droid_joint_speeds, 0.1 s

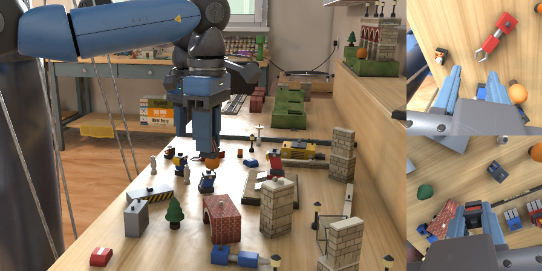R joints -29 -11 110 0 -99 -137, 331 -77 921, 1 -1 -100, 25 97 0, 23. L joints -27 -27 113 0 -86 95, 245 130 876, 0 0 -100, 92 -39 0, 38. Torso joints 832. Base. Camera 461 -747 1138, -19 94 -29, 98 20 0

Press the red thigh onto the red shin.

[-0.05, 0.25, -0.20, -0.01, -0.04, 1.88, 1.00, -0.02, -0.01, 0.01, 0.00, 0.00, 0.02, 0.60, 0.000, 0.000, 0.000, 0.00]
